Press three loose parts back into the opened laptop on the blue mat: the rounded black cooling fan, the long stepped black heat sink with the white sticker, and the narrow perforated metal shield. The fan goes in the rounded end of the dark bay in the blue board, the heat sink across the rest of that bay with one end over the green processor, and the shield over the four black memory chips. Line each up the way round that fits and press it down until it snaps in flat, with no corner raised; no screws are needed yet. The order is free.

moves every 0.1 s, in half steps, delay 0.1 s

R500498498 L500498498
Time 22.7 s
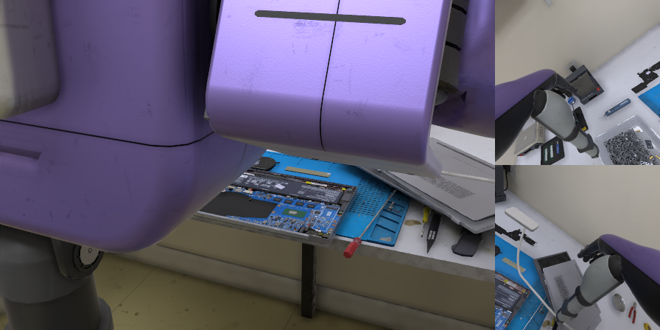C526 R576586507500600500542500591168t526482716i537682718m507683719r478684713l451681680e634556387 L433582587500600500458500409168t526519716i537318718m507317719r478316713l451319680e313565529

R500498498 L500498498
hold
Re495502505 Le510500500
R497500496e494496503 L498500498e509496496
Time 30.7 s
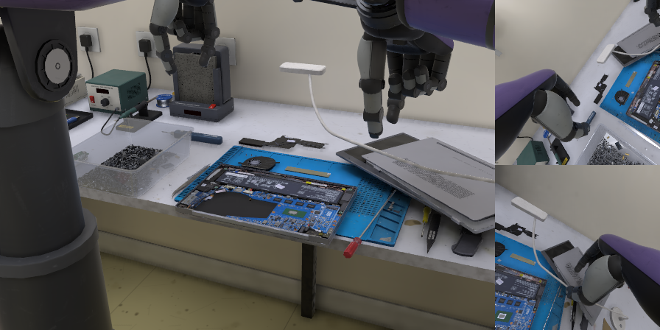C526 R561596495501600500560499580031t527541718i527621719m511576629r483570615l463568604e621537374 L464584562499600500420500440035t526461717i527377719m511424630r483430615l463432604e319536517

R493516493m500500501 L521516480500508498500
R495516495 L519518480500506500500
R495518495 L519522482500506500500
R497520496 L519524482500506498500
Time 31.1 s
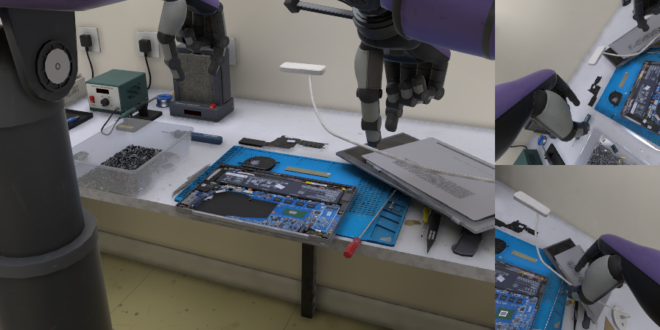C526 R560600494501600500560500580030t526542718i527622720m511576630r483570616l463569605e620538373 L468589558499600500417499445036t526462717i526375719m511424630r483430615l463432604e322538517

R497520496 L517526483502506498500
R497522496 L515528483502506498500
R497522496 L515532483500506498500
R500522498 L515534483500508498500
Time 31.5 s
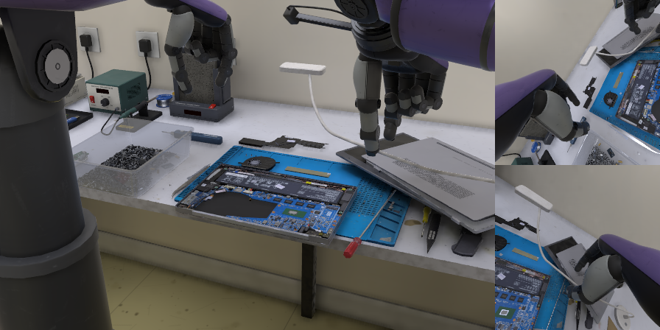C526 R560606494500600499560500580030t526542718i527622720m511576630r483570616l463569605e619540372 L472595555499600500414499449036t526462717i526375719m511424630r483430615l463432604e324541516

R500520498 L515532483500508498500
R498520498 L514532485502506498500
R498520498 L514530485502506498500
R500520498e495504507 L513532483502506498500
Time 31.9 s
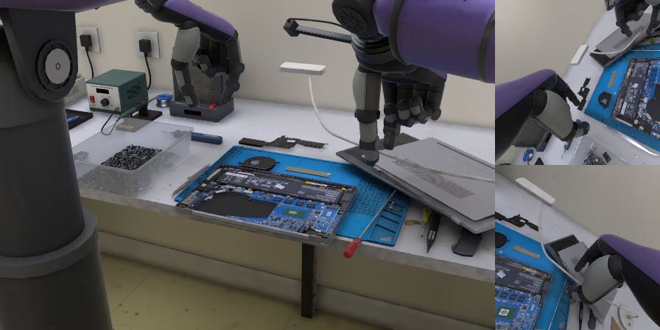C526 R560610494500600499560500580030t526542718i527622720m511576630r483570616l463569605e618542371 L476603552500600500411499454036t526462717i526375719m511424630r483430615l463432604e326544514

R500518498e497502507 L516532485500506498500
R500512498 L514530485500506500500
R497504496 L510522488
Rm499500500 L505510493502502498500
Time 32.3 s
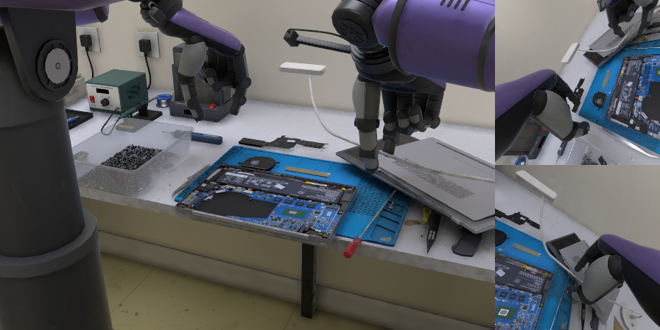C526 R560613494500600500560500580030t526542718i527622720m511576630r483570616l463569605e618542370 L479609550499600500409499458036t526462717i526375719m511424630r483430615l463432604e329546513

hold
hold
hold
Ri501500500
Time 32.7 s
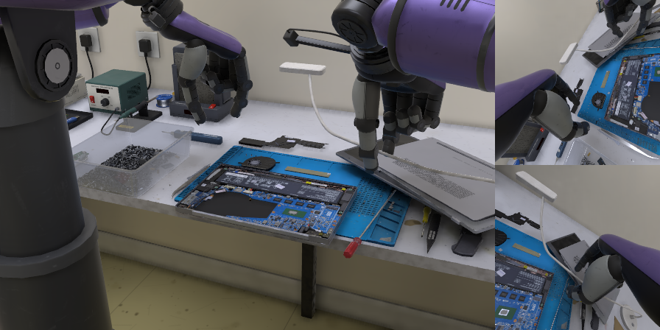C526 R560613494500600500560500580030t526542718i527622720m510576630r483570616l463569605e618542370 L479610550500600500409500458036t526462717i526375719m511424630r483430615l463432604e328547512

hold
hold
R497496496 L497496496
hold
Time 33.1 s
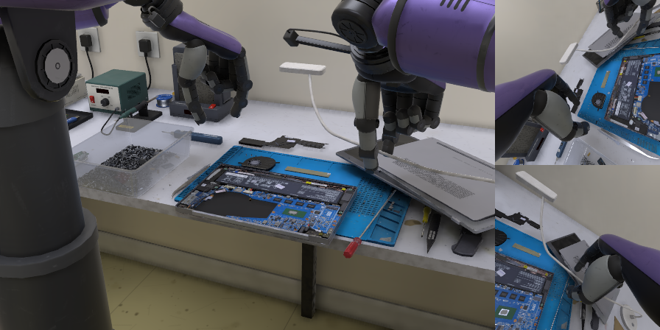C526 R560613494500600500560500580030t526542718i528622720m510576630r483570616l463569605e618542370 L479610550500600500409500458036t526462717i526375719m511424630r483430615l463432604e328547512

hold
hold
hold
Rt500505500i499495500
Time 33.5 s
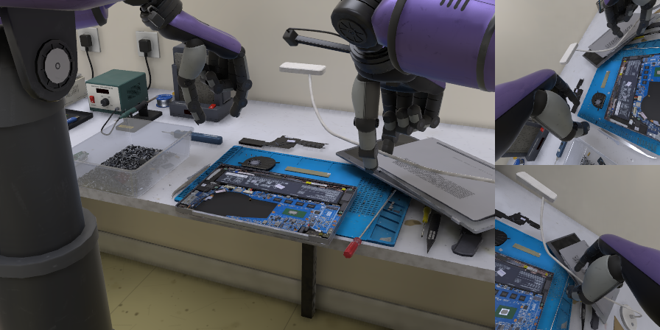C526 R560613494500600500560500580030t526542718i528622720m510576630r483570616l463569605e618542370 L479609550500600500409500458036t526462717i526375719m511424630r483430615l463432604e328547512

hold
Ri500495499
Rt500504500i500494499
Rt500504500m499501500
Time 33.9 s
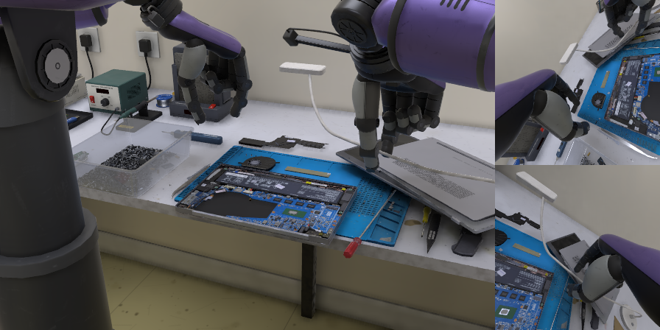C526 R560613494500600500560500580022t526548718i528616719m510576630r483570616l463569605e618542370 L479609550500600500409500458036t526462717i526375719m511424630r483430615l463432604e328547512

Ri500497500
Rt500504500i501497500
Rt500504500m499500501
Rt500504500
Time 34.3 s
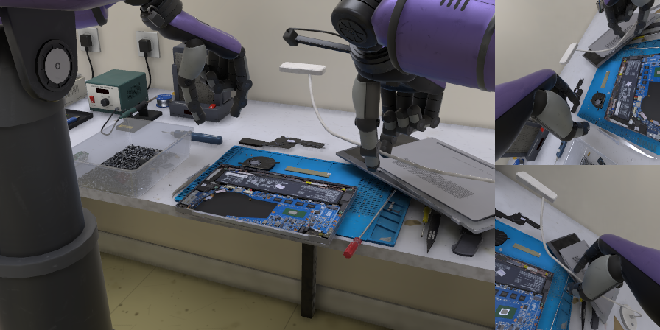C526 R560613494500600500560500580015t527553718i529613719m509576629r483570616l463569605e618542370 L479609550500600500409500458036t526462717i526375719m511424630r483430615l463432604e328547512

Rt499504500i500497500m499500501
Rt499504500i500498500m499500500
Rt500504500i501497500
Rt500504500i501496500m498500500
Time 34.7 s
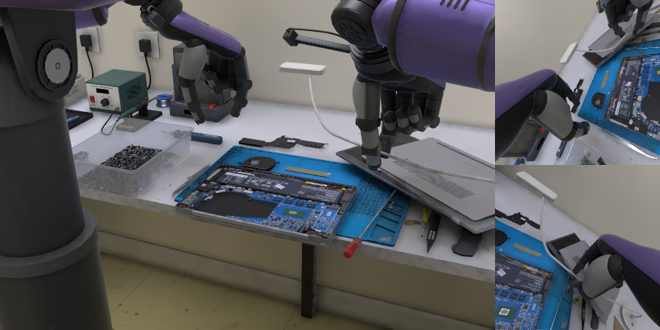C526 R560613494500600500560500580009t526558718i530611719m508576630r483570616l463569605e618542370 L479609549500600500409500458036t526462717i526375719m511424630r483430615l463432604e328547512

Rt500504500
Rt500504500i501496500
Rt500504500i501496500m499501500
Rt500504500i501496500m498501501
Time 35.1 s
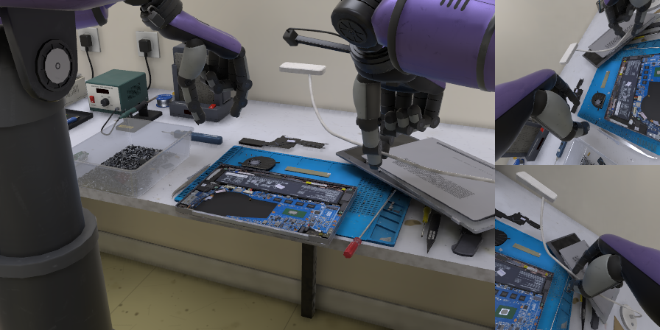C526 R560613494500600500560500580002t526563718i532607720m507576629r483570616l463569605e618542370 L479609549500600500409500458036t526462717i526375719m511424630r483430615l463432604e328547512

Rt500504500i501496500
Rt500504500i501496500
Rt500504500i501496500m499500500
Rt500504500i501496500m499500500
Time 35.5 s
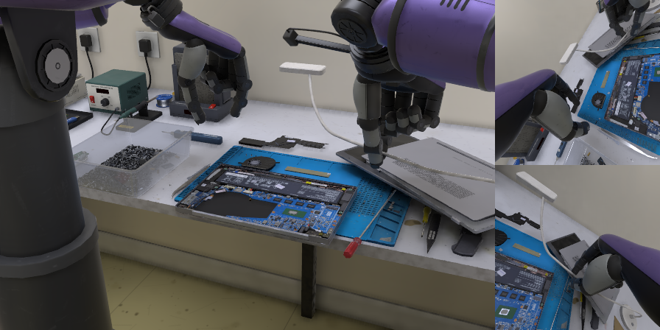C526 R560613494500600500560500580000t527568718i534602720m505576630r483570616l463569605e618542370 L479609549500600500409500458036t526462717i526375719m511424630r483430615l463432604e328547512

Rt499504500i501496500m499500500
Rt500501500i501496500m499500500
Rt500499500i501496500m499500500
Ri501496500
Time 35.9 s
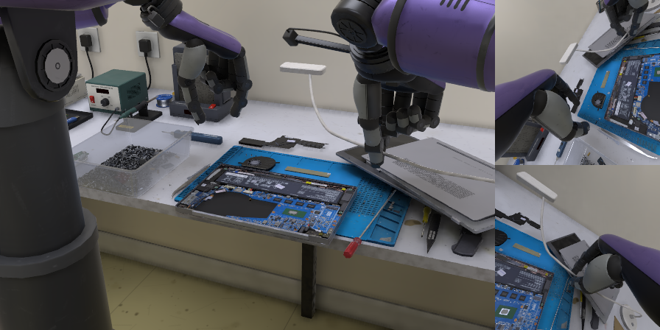C526 R560613494500600500560500580000t526569718i536597720m504576630r483570616l463569605e618542370 L479609549500600500409500458036t526462717i526375719m511424630r483430615l463432604e328547512

Ri501496500
R501492496500500502500i500496500
R505478493503500506500t500504499i499498499r500500499l501500499
R511462492506500509500t500508498i498495497m501500496r500500496l501500497
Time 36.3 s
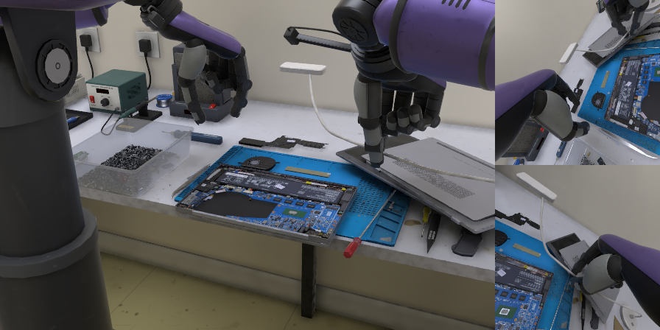C526 R560611493499600501560500580000t526568718i536594720m504576630r483570616l463569605e619541369 L479609550500600500409500458036t526462717i526375719m511424630r483430615l463432604e328547512

R514452489508500513500t501512497i499491496m503499494r500500495l501501495 L499498496
R516446489507500515500t501512496i499490496m503499494r500500495
R518446489507500515500t500510497i498490497m503500494r500500495l501501496
R518446489507500515500i498490496m502500494r500501495l501501496e526464475
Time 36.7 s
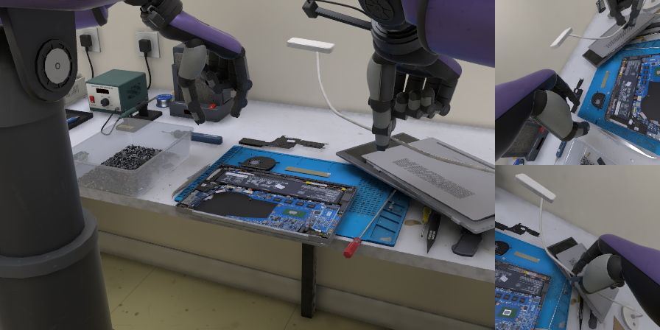C526 R563601492489599506560502580000t527572717i534594719m507576623r483570610l463570599e624535360 L479609549500600500409500458036t526462717i526375719m511424630r483430615l463432604e328547512

R516446489508500513500i498490496m502500495r500501495l501501496e526464475
R516444489508500513500m502500495r500501495l500501496
R516446489507500515500m502500495r499501495l500501496
R514452489506500513500i500491497m501501495r499501495l500501496
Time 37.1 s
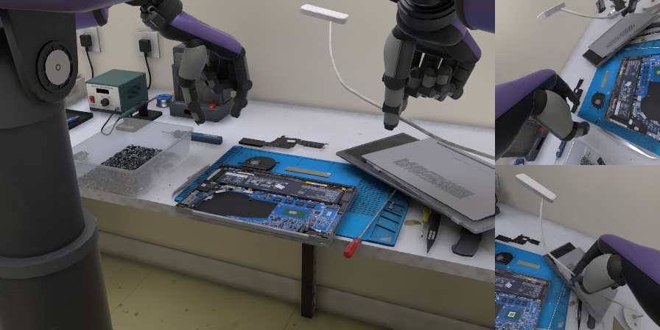C526 R565590491479597511560504580000t525571717i532593719m510576616r483571604l463571594e630527351 L479609549500600500409500458036t526462717i526375719m511424630r483430615l463432604e328547512

R513464492506500509500m501501495r499501496l500501496
R509476492503500506500i501491497m500501497
Rt501510497i500490497m500502497r500502498l500501498
R501496496500500502500
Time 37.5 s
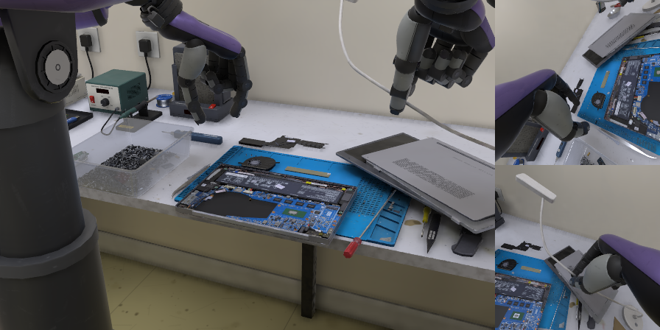C526 R567584490474596514560504580000t525571717i531593719m510577611r483572599l462573590e632523347 L479609549500600500409500458036t526462717i526375719m511424630r483430615l463432604e328547512

Rt500509497m501501499r499503498
hold
L503500495500502500500t500507500i500493500
L513504494500506500500t500511500i500489500
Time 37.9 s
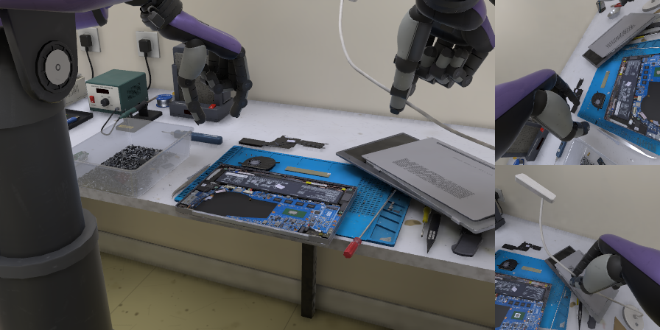C526 R566584490473595514560505580000t525571717i530592719m511579610r482575598l461573589e632523346 L479610549500600500409500459038t526463717i526374719m511423630r483430615l463432604e328547512

L526508489500514500500i500490500
Rt500510497 L541514482500520500500
L553518478502524500500
L562522474502530500500e571494520
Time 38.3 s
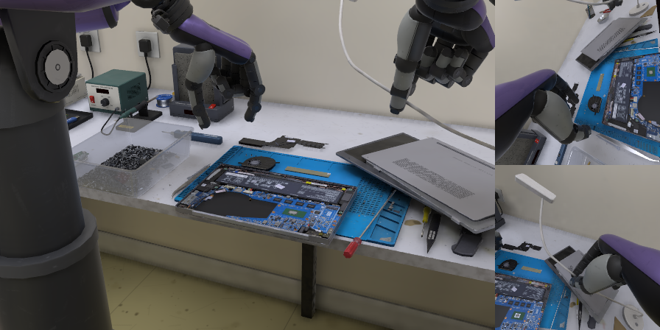C526 R566584490474595514560505580000t524571717i530592719m511579610r482575598l461573589e632523346 L487613546499600500404499472052t526472717i526364719m511423630r483430615l463432604e336547515

Rt499510497 L568522473502532498500
L570522473499532496500
L570524471499532496500
L572522471501532496500
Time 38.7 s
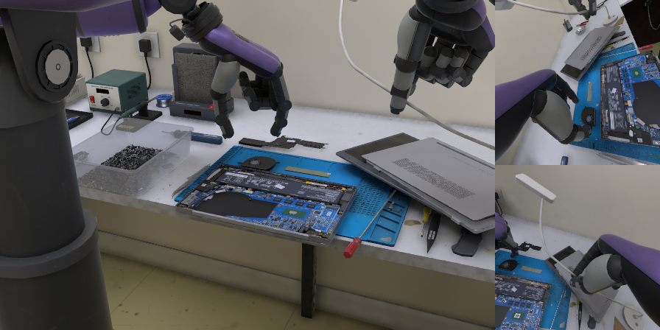C526 R566584490474595514560505580000t524571717i530593719m511579610r482575598l461573589e632523346 L502619541498600499400498498052t526472717i526364719m511423630r483430615l463432604e351545518

L571522469501532496500
L570522471501532494500
L566522474501530494500
L560520475501526496500
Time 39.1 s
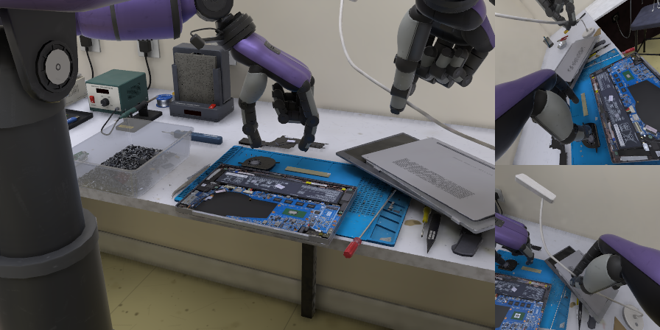C526 R566584490474595514560505580000t524571717i530593719m511579610r482575598l461573589e632523347 L517625536499600499403499523052t526472717i526364719m511423630r483430615l463432604e370544519

L553518476501522496500
L543514480501518496500
L532510486503514495500
L523506490504510497500
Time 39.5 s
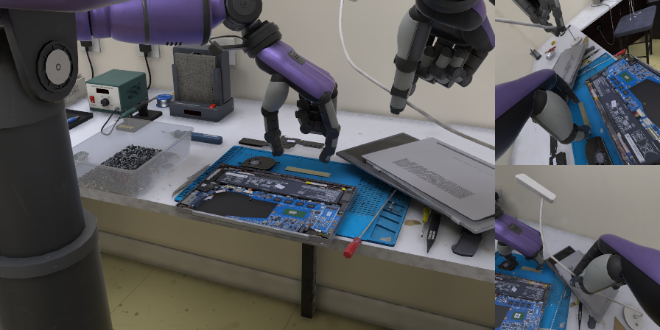C526 R566584490474595514560505580000t524571717i530593719m511579610r482575598l461573589e632523347 L527629532499600499408500539053t526472717i526364719m511423630r483430615l463432604e384543517

L514502489502506498500
L507498493
hold
hold
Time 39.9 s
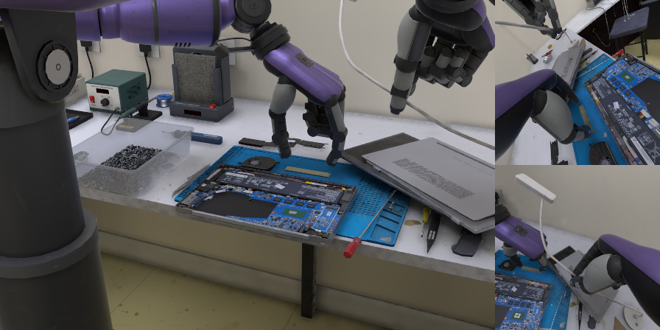C526 R566584490474595514560505580000t524571717i530593719m511579610r482575598l461573589e632523347 L529629531500600500409500541053t526472717i526364719m511423630r483430615l463432604e386543516

L498500498
L500504498
L499508496
L499510496
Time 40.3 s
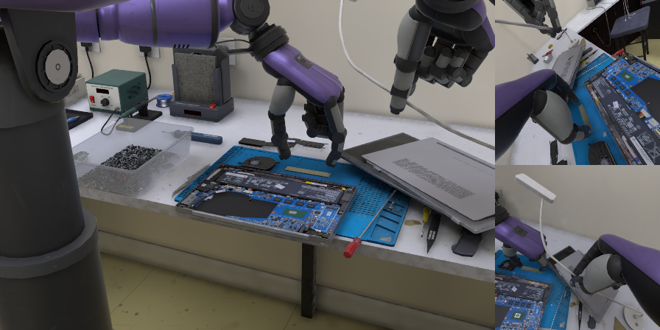C526 R566584490474595514560505580000t524571717i530593719m511579610r482575598l461573589e632523346 L529630531500600500409500541053t526472717i526364719m511423630r483430615l463432604e386544515

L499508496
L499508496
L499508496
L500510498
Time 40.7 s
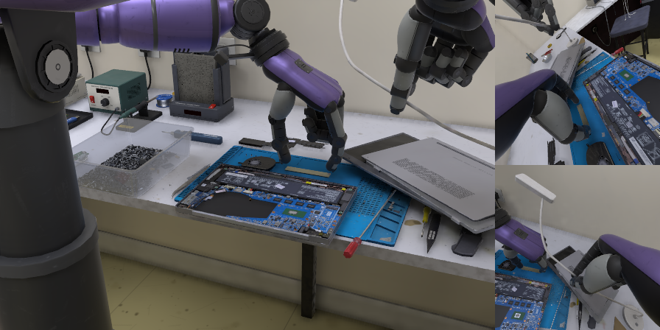C526 R566584490474595514560505580000t524571717i530593719m511579610r482575598l461573589e632523346 L529633531500600500409500541053t526472717i526364719m511423630r483430615l463432604e386545515

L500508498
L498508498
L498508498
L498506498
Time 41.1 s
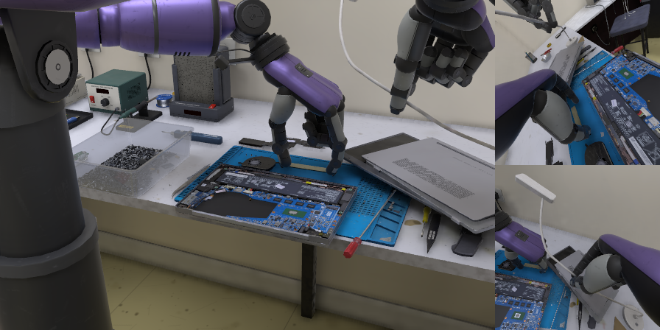C526 R566584490474595514560505580000t524571717i530593719m511579610r482575598l461573589e632523346 L529635531500600500409500541053t526472717i526364719m511423630r483430615l463432604e387546514

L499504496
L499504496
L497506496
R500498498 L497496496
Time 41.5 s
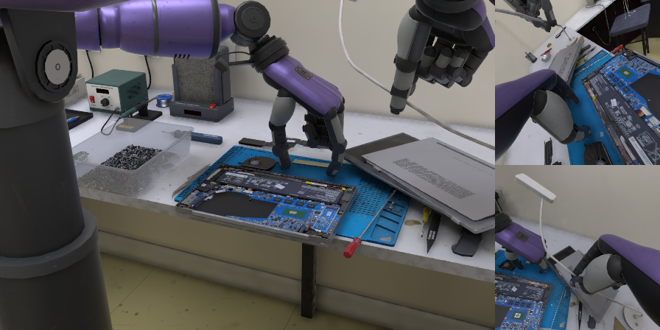C526 R566584490474595514560505580000t524571717i530593719m511579610r482575598l461573589e632523346 L530636531501600500409501541052t526472717i526365719m511423630r483430615l463432604e387546513

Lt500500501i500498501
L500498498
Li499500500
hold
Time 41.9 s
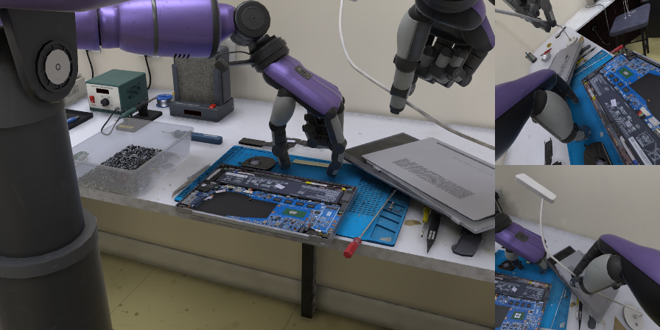C526 R566584490474595514560505580000t524571717i530593719m511579610r482575598l461573589e632523347 L529636531500600500409501541053t526473718i526363720m511423630r483430615l463432604e387546514

hold
L498488498
L498478498i501500500
L500470498
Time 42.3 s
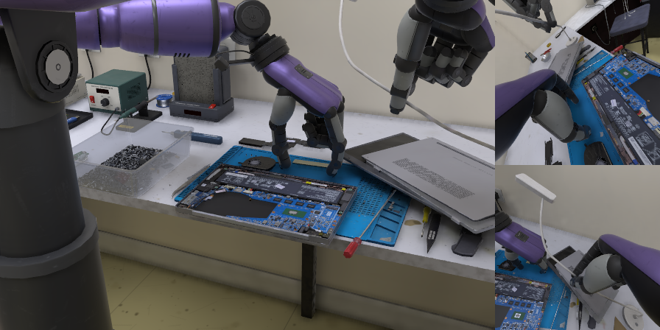C526 R566584490473595514560505580000t524571717i530593719m511579610r482575598l461573589e632523347 L529634531500600500409500541053t526473718i526364719m511423630r483430615l463432604e386545514

L500472498
L500476498
L500482498
L500490498
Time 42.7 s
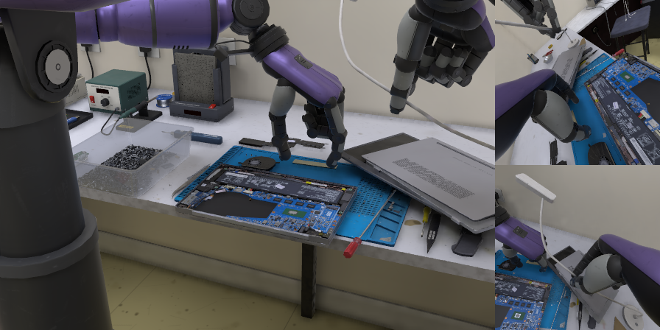C526 R566584490474595514560505580000t524571717i530593719m511579610r482575598l461573589e632523347 L529629531500600500409500541053t526473718i527364719m511423630r483430615l463432604e385544515

hold
hold
hold
L504498511500498500500
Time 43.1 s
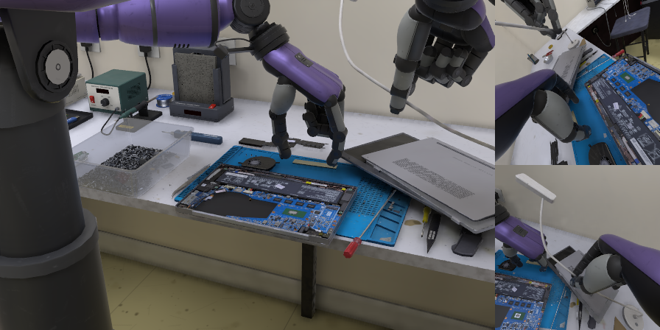C526 R566584490474595514560505580000t524571717i530593719m511579610r482575598l461573589e632523347 L529629531500600500409500541053t526473718i527364719m511423630r483430615l463432604e386544515

L513498524500494500500
L516500534500494500500
L517500536502494500500
L513500528502494500500
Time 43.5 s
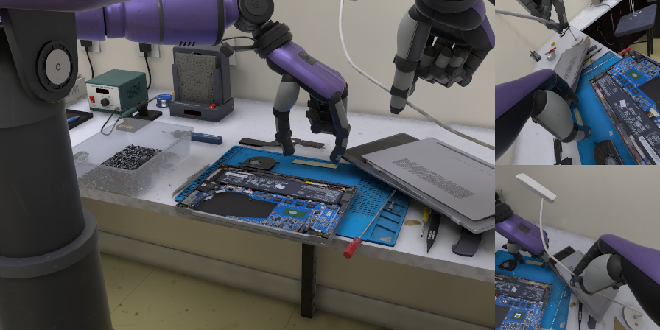C526 R566584490474595514560505580000t524571717i530593719m511579610r482575598l461573589e632523347 L533630538500600499407500538053t526472718i527364719m511423630r483430615l463432604e391542515

L510498519
L504498509
Li499500500
hold
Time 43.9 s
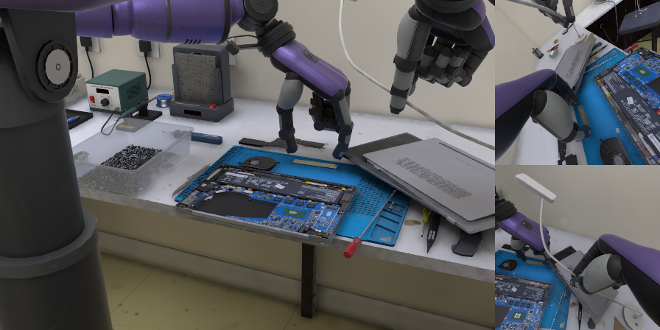C526 R566584490474595514560505580000t524571717i530593719m511579610r482575598l461573589e632523347 L534630540500600499407500537053t526472718i527364719m511423630r483430615l463432604e393541515

hold
L500500498502498500500
L500504500
L500508500i500499500
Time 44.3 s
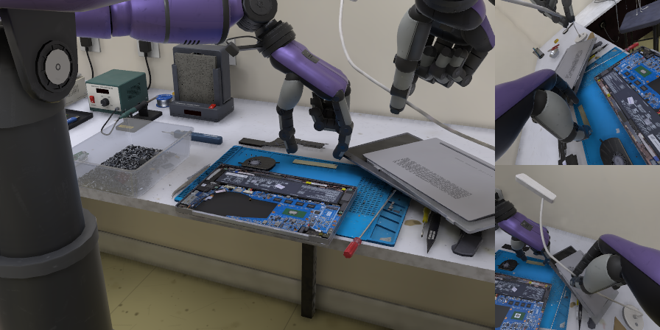C526 R566584490474595514560505580000t524571717i530593719m511579610r482575598l461573589e632523347 L534630541500600500407500536052t526472718i526364719m511423630r483430615l463432604e393542515

L502510498
L502510498
L500508498
L500508498
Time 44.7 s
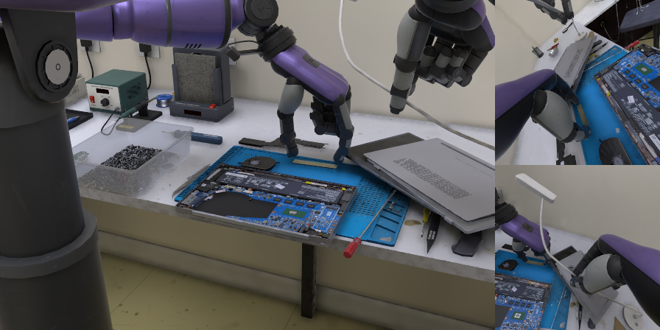C526 R566584490474595514560505580000t524571717i530593719m511579610r482575598l461573589e632523347 L535633541500600500407500536053t526472718i526364719m511423630r483430615l463432604e394542514

L498510498
L498510498
L498508498
L500506498
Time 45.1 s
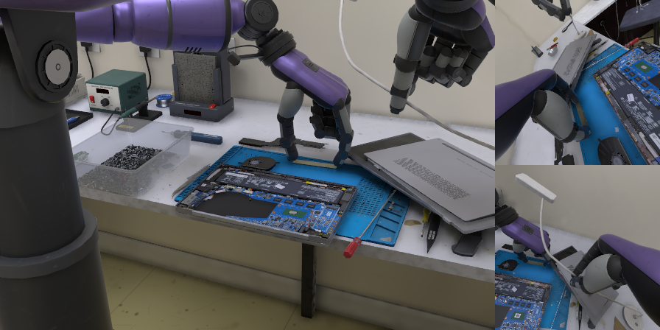C526 R566584490474595514560505580000t524571717i530593719m511579610r482575598l461573589e632523347 L535635541500600500407500536053t526472718i526364719m511423630r483430615l463432604e394543513

L500506498
L500506498
L498506498
R500498498 L497496496t500500499i500499500
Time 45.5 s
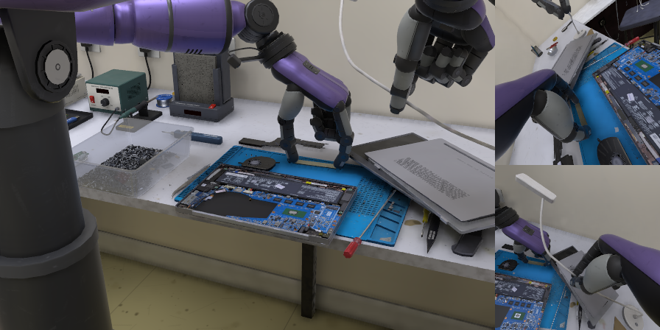C526 R566584490474595514560505580000t524571717i530593719m511579610r482575598l461573589e632523347 L535636541500600500407500536053t526473718i526364719m511423630r483430615l463432604e395543513

hold
hold
hold
Li500501500
hold
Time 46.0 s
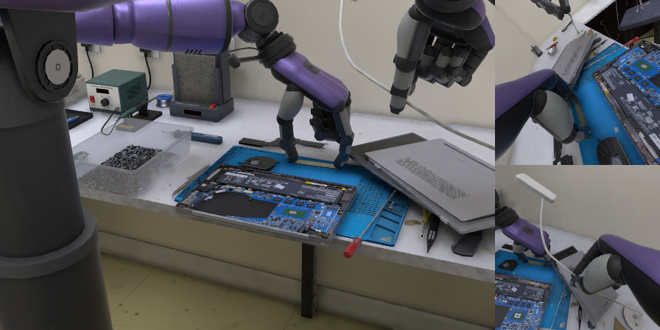C526 R566584490474595514560505580000t524571717i530593719m511579610r482575598l461573589e632523347 L535636541500600500407500536053t526473717i526363719m511423630r483430615l463432604e394543513

hold
L498498498
Lt500494500i500507500
Lt500489500i500512500
Lt500489500i500512500
Lt500501500i500501500
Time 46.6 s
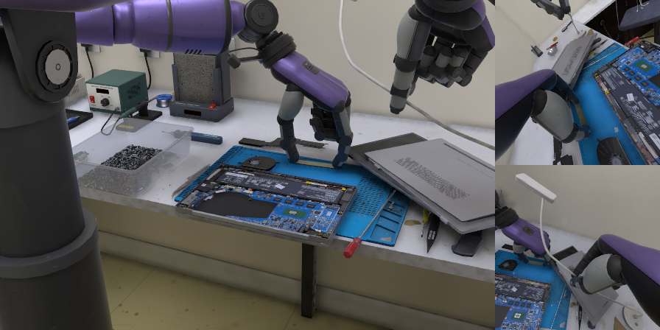C526 R566584490474595514560505580000t524571717i530593719m511579610r482575598l461573589e632523347 L535636541500600500407500536046t526469718i526370720m511423630r483430615l463432604e394543513

L500500498t500497500i500504499m500500498r500500498l500500498
Lt501492499i501508498m500501494r500500495l500500495
L498494498t501490499i501510499r500500495l501499495
L498480498i501509499m500500494r500500495l502499496
